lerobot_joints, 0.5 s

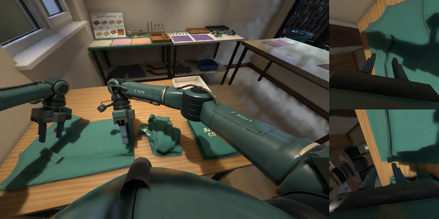R joints 74 -11 -84 47 -74 106 -28, 379 95 886, -64 0 -77, 77 -1 -64, 43. L joints 90 44 -112 70 93 -109 -97, 438 399 887, -54 33 -77, 66 -40 -64, 45. Torso joints 383. Base. Head -10 46. Camera 108 -14 1312, 68 -12 -72, -17 -99 0
{"right_j1.pos": 73.6, "right_j2.pos": -11.4, "right_j3.pos": -84.2, "right_j4.pos": 46.8, "right_j5.pos": -73.5, "right_j6.pos": 106.2, "right_j7.pos": -27.8, "right_grip.pos": 39, "left_j1.pos": 89.7, "left_j2.pos": 43.7, "left_j3.pos": -111.6, "left_j4.pos": 69.7, "left_j5.pos": 93.1, "left_j6.pos": -109.0, "left_j7.pos": -96.8, "left_grip.pos": 41, "t1.pos": 382.8, "forward.pos": 0.0, "left.pos": 0.0, "turn_left.pos": 0.0, "pan.pos": -9.9, "tilt.pos": 46.1}

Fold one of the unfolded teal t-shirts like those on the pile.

{"right_j1.pos": 76.4, "right_j2.pos": -12.2, "right_j3.pos": -86.2, "right_j4.pos": 44.3, "right_j5.pos": -70.1, "right_j6.pos": 106.6, "right_j7.pos": -29.3, "right_grip.pos": 42, "left_j1.pos": 90.9, "left_j2.pos": 42.6, "left_j3.pos": -111.2, "left_j4.pos": 68.6, "left_j5.pos": 93.6, "left_j6.pos": -110.7, "left_j7.pos": -97.2, "left_grip.pos": 41, "t1.pos": 381.6, "forward.pos": 0.0, "left.pos": 0.1, "turn_left.pos": 0.0, "pan.pos": -9.9, "tilt.pos": 46.1}
